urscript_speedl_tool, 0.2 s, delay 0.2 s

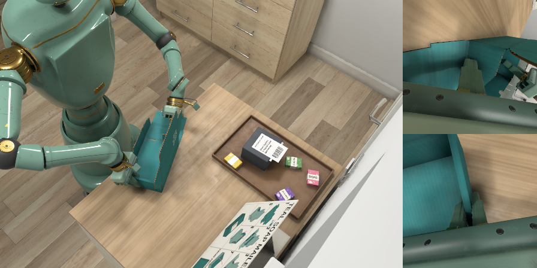R -208 1226 590, 39 92 -10, -26 1 -96, 9. L -97 1236 798, -13 62 -78, -27 -77 -57, 0. Base. Camera 2061, 2 84 55, 100 -2 0

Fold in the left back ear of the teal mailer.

speedl(in_tool([0.000, 0.000, 0.000, 0.00, 0.00, 0.00]), a=5) # right
rq_move(255) # right
speedl(in_tool([0.048, 0.035, 0.068, 0.01, 0.17, 0.20]), a=5) # left
rq_move(255) # left
set_base([0.000, 0.000, 0.00])
